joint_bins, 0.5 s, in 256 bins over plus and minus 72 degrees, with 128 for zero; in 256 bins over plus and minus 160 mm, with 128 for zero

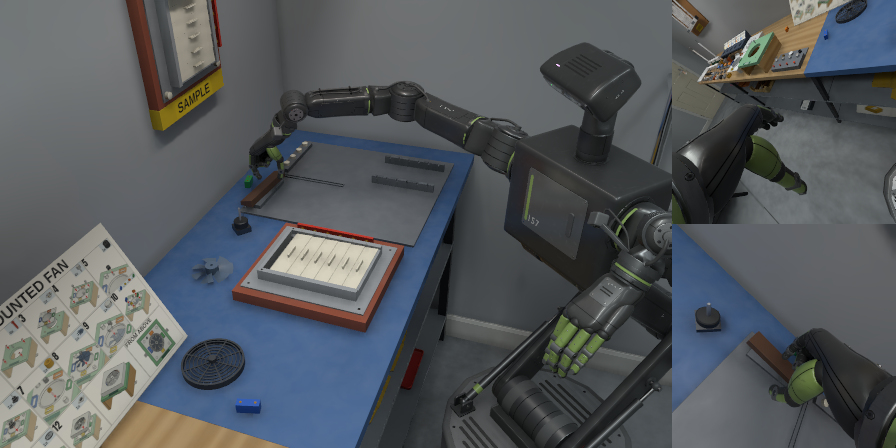R joints 114 76 -114 62 80 -65 29, 476 -665 888, -9 5 -99, 75 -65 -10, 30, tips 15 16 124, 15 77 126, 7 44 74, -10 40 66, -22 39 60. L joints 102 87 -62 140 92 -93 53, 321 300 1001, 0 0 -100, -100 0 0, 96, tips 15 12 123, 21 -106 124, 4 -106 125, -13 -107 122, -28 -104 102. Torso joints 291. Base. Camera 976 776 1744, -36 -74 -56, -89 46 -3

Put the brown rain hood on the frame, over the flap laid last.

114 115 129 97 139 132 128 78 128 128 128 128 128 128 128 128 128 128 128 128 128 128 128 128 128 128 128 128 128 128 255 128 128 128 128 128 128 128 128 128 128 128 128 128 128 128 128 128 128 128
